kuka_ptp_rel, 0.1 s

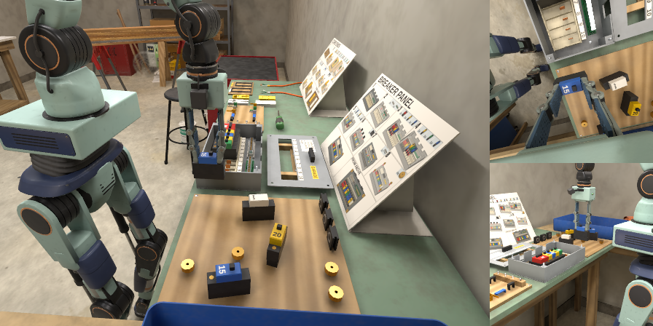R joints -7 15 -10 133 5 32 76, 373 -16 144, 1 0 -100, 99 12 1, 43. Torso joints 451. Base. Camera 580 -583 486, -17 83 -53, 98 21 1

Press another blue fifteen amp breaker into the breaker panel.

PTP_REL {A1 -3.95, A2 -0.37, A3 0.86, A4 0.12, A5 -0.79, A6 0.05, A7 5.25}
GRIP(32.9)
